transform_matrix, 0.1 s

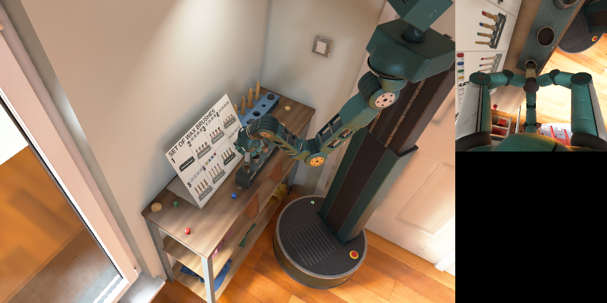R 436 -196 165, 0 0 -100, -40 92 0, 20, tips 0 -18 135, 16 9 135, -16 9 135. Base. Camera 915 521 1233, -30 -56 -77, -89 46 1
matrix: -0.916 -0.401 0.001 0.436 -0.401 0.916 0.003 -0.196 -0.002 0.002 -1.000 0.165; gripper: 0.020; thumb: 0.000 -0.018 0.135; index: 0.016 0.009 0.135; middle: -0.016 0.009 0.135
base: 0.000 0.000 0.000

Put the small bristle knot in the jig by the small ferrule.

matrix: -0.916 -0.401 0.001 0.436 -0.401 0.916 0.003 -0.196 -0.002 0.002 -1.000 0.156; gripper: 0.005; thumb: 0.000 -0.011 0.130; index: 0.005 0.003 0.127; middle: -0.005 0.002 0.128
